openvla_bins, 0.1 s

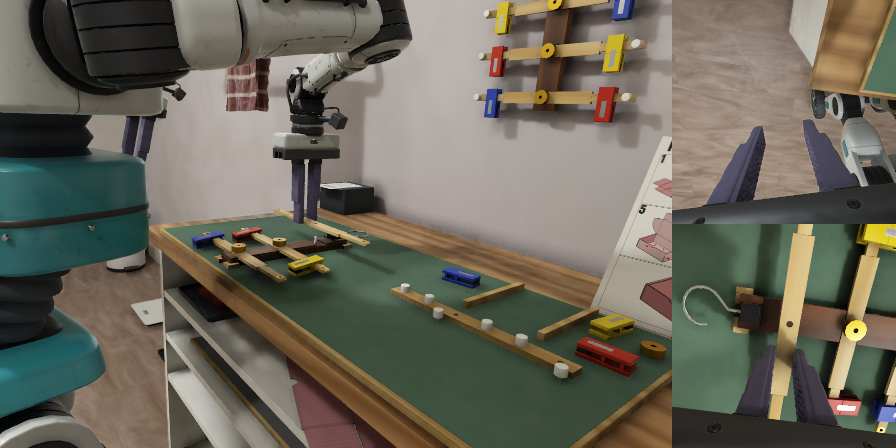R -61 -16 949, -4 97 23, -80 10 -59, 20. L -483 -142 1105, -19 98 3, 80 17 -57, 45. Base. Camera 279, 4 -97 -23

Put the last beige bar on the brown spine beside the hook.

128 131 129 128 128 128 1 128 128 128 128 128 128 90 128 128 128
